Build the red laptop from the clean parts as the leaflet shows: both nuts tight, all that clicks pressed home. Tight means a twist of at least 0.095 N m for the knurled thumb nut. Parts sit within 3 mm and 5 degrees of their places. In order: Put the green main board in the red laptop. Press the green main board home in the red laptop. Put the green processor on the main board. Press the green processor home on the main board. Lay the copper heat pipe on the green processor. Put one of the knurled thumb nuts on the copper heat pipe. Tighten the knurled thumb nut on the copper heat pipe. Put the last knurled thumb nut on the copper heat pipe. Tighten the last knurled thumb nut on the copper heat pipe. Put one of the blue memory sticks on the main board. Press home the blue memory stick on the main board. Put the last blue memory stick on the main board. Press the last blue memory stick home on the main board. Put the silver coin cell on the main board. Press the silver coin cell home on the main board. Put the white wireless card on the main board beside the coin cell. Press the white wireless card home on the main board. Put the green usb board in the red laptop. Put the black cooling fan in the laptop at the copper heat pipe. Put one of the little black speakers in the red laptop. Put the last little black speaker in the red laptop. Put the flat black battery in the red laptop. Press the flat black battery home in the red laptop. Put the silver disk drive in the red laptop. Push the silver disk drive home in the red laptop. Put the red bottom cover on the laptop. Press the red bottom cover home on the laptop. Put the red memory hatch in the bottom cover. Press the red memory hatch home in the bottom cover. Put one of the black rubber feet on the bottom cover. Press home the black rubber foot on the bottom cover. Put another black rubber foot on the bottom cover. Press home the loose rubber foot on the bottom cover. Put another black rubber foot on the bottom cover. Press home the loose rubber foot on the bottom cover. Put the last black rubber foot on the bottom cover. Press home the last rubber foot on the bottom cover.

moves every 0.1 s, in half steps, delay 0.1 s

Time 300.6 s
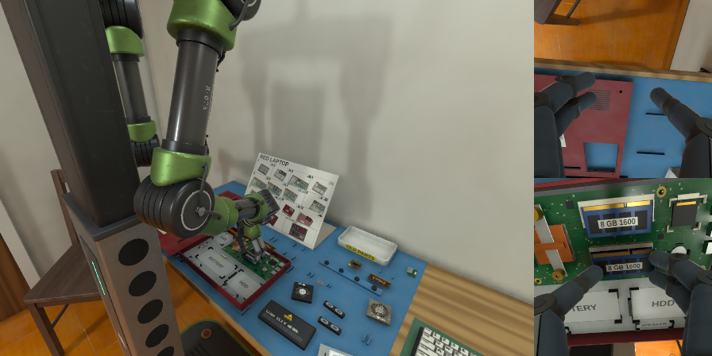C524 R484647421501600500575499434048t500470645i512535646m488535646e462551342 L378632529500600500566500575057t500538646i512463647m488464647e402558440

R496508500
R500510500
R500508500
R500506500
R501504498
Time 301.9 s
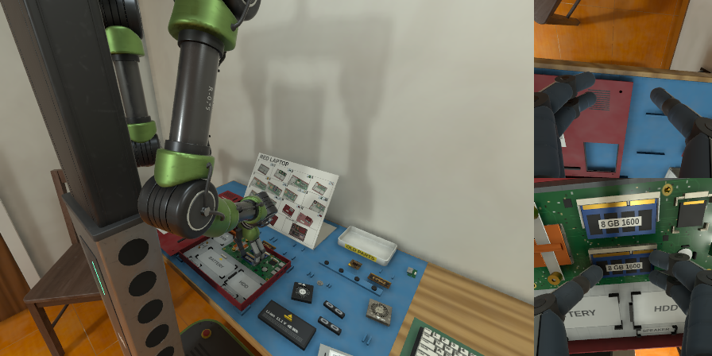C524 R484649421502600500575498434048t500469645i512535647m488535646e463551343 L378632529500600500566500575057t500538646i512463647m488464647e402558440

Rt500492500i500502500m500502500
Rt500492501
Rt500491501
Rt500497500
R500498500t500501500
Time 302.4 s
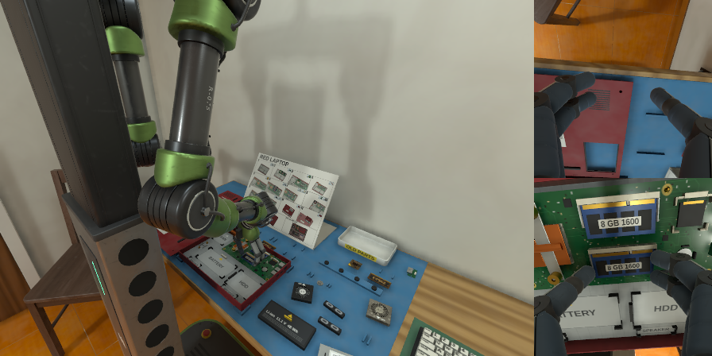C524 R484649421502600500575498434059t500460645i512536646m488536646e463551343 L378632529500600500566500575057t500538646i512463647m488464647e402558440

R500492500
R502486496498500499500
R511484487493500492500
R524486478486500484500
R535488470478500478500
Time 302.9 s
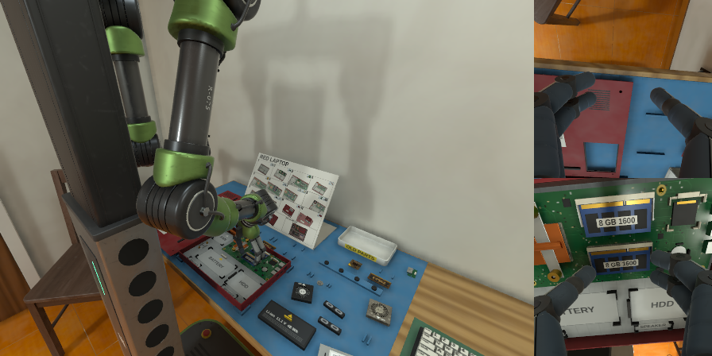C524 R486647420505600496575493434057t500462645i512536646m488536646e463551341 L378632529500600500566500575057t500538646i512463647m488464647e402558440

R536490469477502475500
R528496476482502482500
R516506486
R505516494496500496500
R501524498
